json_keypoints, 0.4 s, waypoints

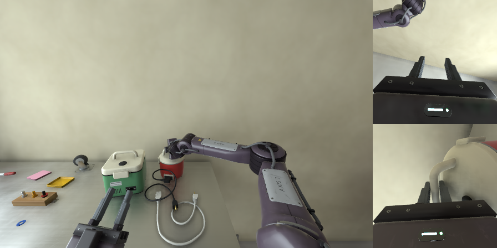R 703 -508 173, 83 -40 -38, -34 16 -92, 20. L 458 -143 235, 47 -67 57, 82 57 0, 46. Camera 121 -69 511, 68 -69 -24, -71 -70 0
{"right": {"points": [602.8, -459.9, 218.9, 709.7, -511.1, 191.5, 696.1, -504.7, 154.9]}, "left": {"points": [401.7, -62.2, 166.6, 485.2, -123.9, 235.3, 430.8, -161.8, 235.4]}}

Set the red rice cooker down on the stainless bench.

{"right": {"points": [545.2, -434.0, 235.2, 653.1, -485.7, 213.2, 641.0, -480.0, 176.0]}, "left": {"points": [401.7, -61.9, 166.9, 485.0, -123.8, 235.7, 430.5, -161.6, 235.7]}}
